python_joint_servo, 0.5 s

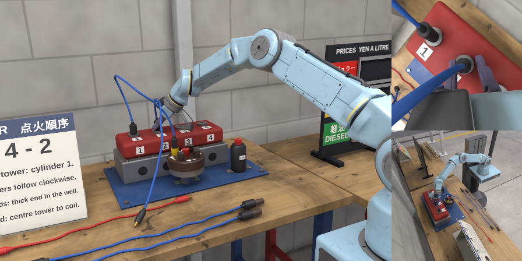R joints 84 61 18 57 10 38 -65, 322 -735 170, 52 -40 -75, -61 -79 0, 32. Torso joints 540. Base. Camera 615 354 489, -36 -89 -29, -92 38 -4
arm.servo_j([1.461, 1.057, 0.311, 0.993, 0.171, 0.668, -1.137])
arm.gripper.move(0.032)
torso.move(0.540)
base.move(0.000, 0.000, 0.000)

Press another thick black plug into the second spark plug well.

arm.servo_j([1.480, 1.002, 0.315, 1.071, 0.181, 0.649, -1.129])
arm.gripper.move(0.029)
